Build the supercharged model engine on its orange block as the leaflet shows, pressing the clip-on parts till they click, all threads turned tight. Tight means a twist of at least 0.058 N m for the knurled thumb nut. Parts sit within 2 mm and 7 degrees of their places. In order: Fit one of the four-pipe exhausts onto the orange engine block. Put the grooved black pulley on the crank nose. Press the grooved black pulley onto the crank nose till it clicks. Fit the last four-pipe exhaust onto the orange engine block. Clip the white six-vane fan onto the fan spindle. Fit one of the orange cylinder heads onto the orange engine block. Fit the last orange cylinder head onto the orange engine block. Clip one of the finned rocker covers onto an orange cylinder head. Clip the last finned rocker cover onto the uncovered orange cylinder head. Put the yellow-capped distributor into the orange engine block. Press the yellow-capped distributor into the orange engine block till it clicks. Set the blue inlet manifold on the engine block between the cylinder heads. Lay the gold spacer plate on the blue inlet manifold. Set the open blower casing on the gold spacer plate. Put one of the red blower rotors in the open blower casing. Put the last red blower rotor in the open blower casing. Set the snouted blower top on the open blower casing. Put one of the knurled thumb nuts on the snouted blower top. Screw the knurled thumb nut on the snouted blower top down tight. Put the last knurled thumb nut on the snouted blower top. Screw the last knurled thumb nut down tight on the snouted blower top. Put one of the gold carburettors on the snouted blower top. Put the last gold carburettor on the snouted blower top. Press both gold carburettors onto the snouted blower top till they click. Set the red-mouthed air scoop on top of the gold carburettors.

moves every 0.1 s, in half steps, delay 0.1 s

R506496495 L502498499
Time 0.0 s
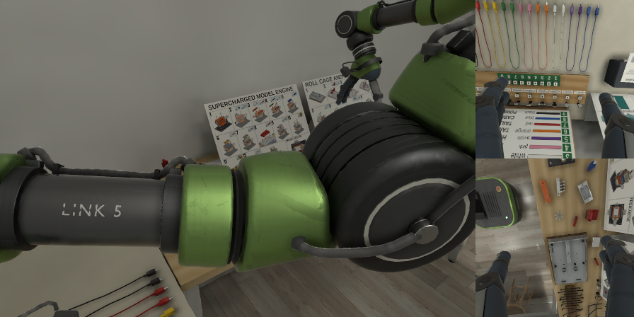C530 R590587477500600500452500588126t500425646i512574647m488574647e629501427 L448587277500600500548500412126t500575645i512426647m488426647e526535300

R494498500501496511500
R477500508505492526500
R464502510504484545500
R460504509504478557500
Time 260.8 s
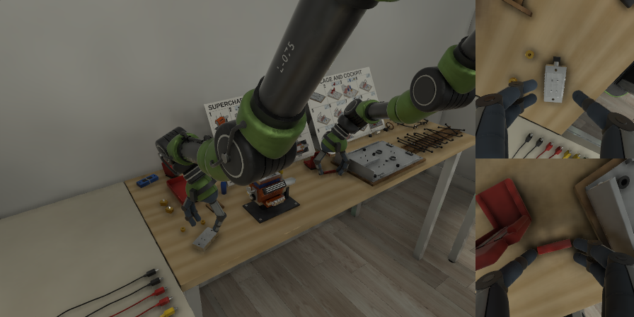C530 R581657497500600500600500507052t500465646i512534646m488534646e615558424 L473646416500600500586500449051t500535645i512467647m488467647e504558359

Rt500505500i500495500m500495500
Rt500505500i500495500m500495500
Rt500500499i500501500m500495500
Rt500499500i500500499m500495500
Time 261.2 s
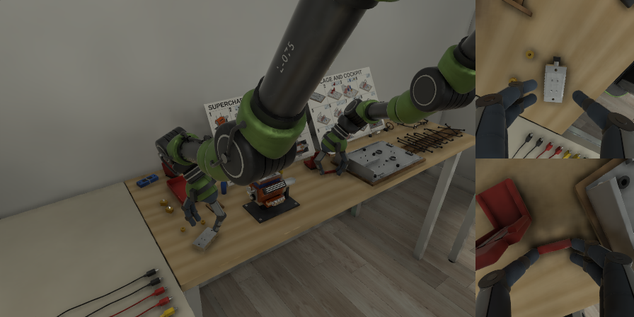C530 R581657497500600500600500507043t500470646i512531647m488528646e615558424 L473646416500600500586500449051t500535645i512467647m488467647e504558359

Rm500495500
Rm500495500
Ri500500501m500495500
Ri500501501m500495500
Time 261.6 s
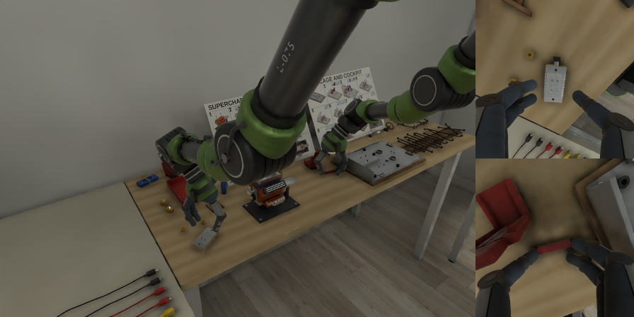C530 R581657497500600500600500507041t500469646i512532646m488522646e615558424 L473646416500600500586500449051t500535645i512467647m488467647e504558359

Rm500496500
Rm500495500
Rm500495500
Rm500495500
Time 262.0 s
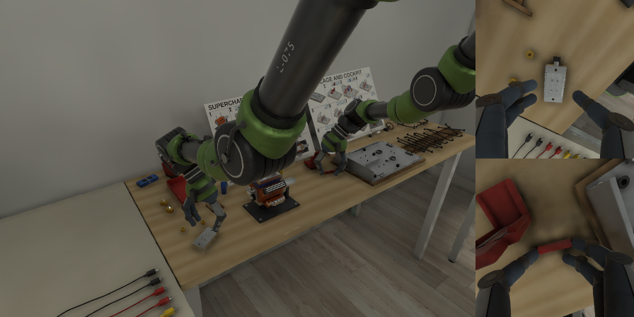C530 R581657497500600500600500507039t500469646i512532647m488517646e615558424 L473646416500600500586500449051t500535645i512467647m488467647e504558359

Rm500495500
Rm500495500
Rm500495500
Rm500495500
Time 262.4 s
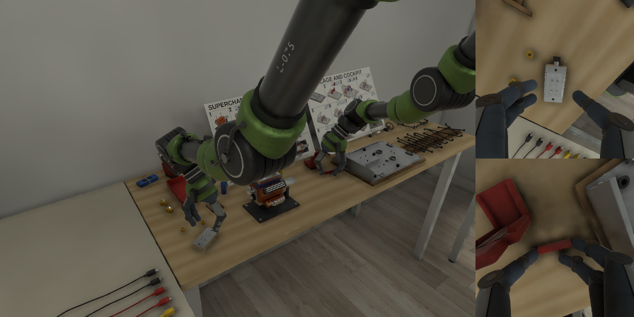C530 R581657497500600500600500507036t500469646i512532647m488511647e615558424 L473646416500600500586500449051t500535645i512467647m488467647e504558359

Rm500495500
Rt500502500i500499500m500499500
Rt500507498i500495499m500497498
Rt500512497i500491498m500494497
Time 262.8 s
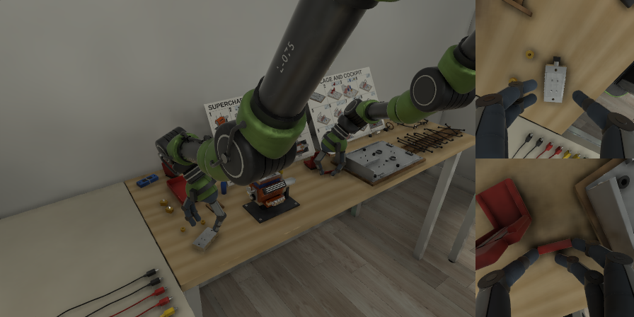C530 R581657497500600500600500507033t500469646i512532647m488506647e615558424 L473646416500600500586500449051t500535645i512467647m488467647e504558359

Rt500513496i500488497m500492496
R501496498t500511497
R501482498i500486498
R499462498t500509498i500485497
